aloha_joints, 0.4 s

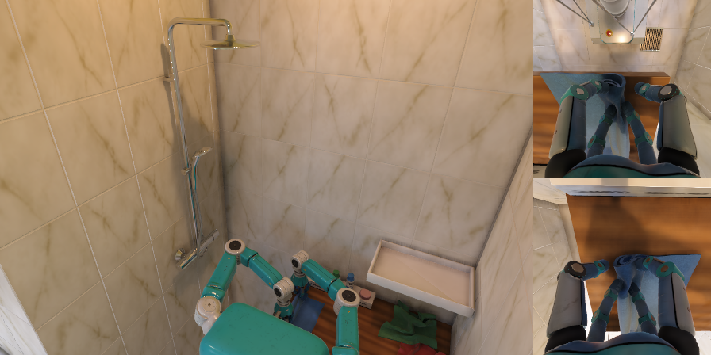R joints 96 9 -67 61 -95 95 24, 490 61 46, 1 -1 -100, -70 -71 0, 39, tips 0 -32 123, 33 0 124, 0 20 127, -7 0 123. L joints 98 37 -77 126 -85 82 -117, 300 54 45, 0 -2 -100, -70 71 -2, 38, tips 0 32 123, 32 0 123, 0 -20 127, -7 0 123. Torso joints 330. Base. Camera -615 -357 1357, 77 42 -49, 47 -88 0
[1.708, 0.652, -1.351, 2.203, -1.486, 1.424, -2.037, 0.30, 0.000, 0.032, 0.123, 0.032, 0.000, 0.123, 0.000, -0.020, 0.127, -0.007, 0.000, 0.123, 1.671, 0.160, -1.176, 1.060, -1.651, 1.650, 0.425, 0.31, 0.000, -0.032, 0.123, 0.033, 0.000, 0.124, 0.000, 0.020, 0.127, -0.007, 0.000, 0.123, 0.330, 0.000, 0.000, 0.000]

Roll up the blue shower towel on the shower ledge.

[1.785, 0.511, -1.370, 2.071, -1.412, 1.514, -2.024, 0.18, 0.000, 0.032, 0.123, 0.032, 0.000, 0.123, 0.000, -0.011, 0.124, -0.005, 0.000, 0.122, 1.595, 0.310, -1.118, 1.255, -1.634, 1.587, 0.451, 0.18, 0.000, -0.032, 0.123, 0.033, 0.000, 0.124, 0.000, 0.009, 0.124, -0.006, 0.000, 0.122, 0.330, 0.000, 0.000, 0.000]
